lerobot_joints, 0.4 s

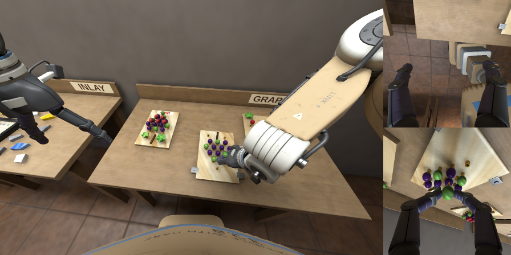R joints 110 5 -123 139 -72 -39 102, 353 -138 108, 55 12 -83, -46 87 -18, 17, tips 0 -16 145, 0 18 146. L joints 155 40 -116 128 -76 48 -97, 274 271 320, 0 0 -100, 0 -100 0, 126, tips 0 75 146, 0 -74 147. Torso joints 541. Base. Camera 97 0 559, 66 0 -75, -1 -100 0
{"right_j1.pos": 110.4, "right_j2.pos": 4.7, "right_j3.pos": -122.6, "right_j4.pos": 139.3, "right_j5.pos": -71.9, "right_j6.pos": -39.0, "right_j7.pos": 102.4, "right_grip.pos": 14, "right_thumb_x.pos": 0.0, "right_thumb_y.pos": -15.8, "right_thumb_z.pos": 145.4, "right_index_x.pos": 0.0, "right_index_y.pos": 17.9, "right_index_z.pos": 146.0, "left_j1.pos": 154.6, "left_j2.pos": 39.7, "left_j3.pos": -115.6, "left_j4.pos": 127.6, "left_j5.pos": -76.1, "left_j6.pos": 48.2, "left_j7.pos": -97.3, "left_grip.pos": 100, "left_thumb_x.pos": 0.0, "left_thumb_y.pos": 74.6, "left_thumb_z.pos": 146.0, "left_index_x.pos": 0.0, "left_index_y.pos": -74.0, "left_index_z.pos": 146.6, "t1.pos": 541.1, "forward.pos": 0.0, "left.pos": 0.0, "turn_left.pos": 0.0}

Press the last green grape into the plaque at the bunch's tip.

{"right_j1.pos": 105.9, "right_j2.pos": -7.7, "right_j3.pos": -127.5, "right_j4.pos": 135.5, "right_j5.pos": -72.8, "right_j6.pos": -42.5, "right_j7.pos": 113.0, "right_grip.pos": 2, "right_thumb_x.pos": 0.0, "right_thumb_y.pos": -4.1, "right_thumb_z.pos": 140.3, "right_index_x.pos": 0.0, "right_index_y.pos": -1.3, "right_index_z.pos": 138.5, "left_j1.pos": 154.7, "left_j2.pos": 39.5, "left_j3.pos": -115.6, "left_j4.pos": 127.3, "left_j5.pos": -76.1, "left_j6.pos": 48.4, "left_j7.pos": -97.4, "left_grip.pos": 100, "left_thumb_x.pos": 0.0, "left_thumb_y.pos": 74.6, "left_thumb_z.pos": 146.0, "left_index_x.pos": 0.0, "left_index_y.pos": -74.0, "left_index_z.pos": 146.6, "t1.pos": 539.9, "forward.pos": 0.0, "left.pos": 0.2, "turn_left.pos": 0.0}
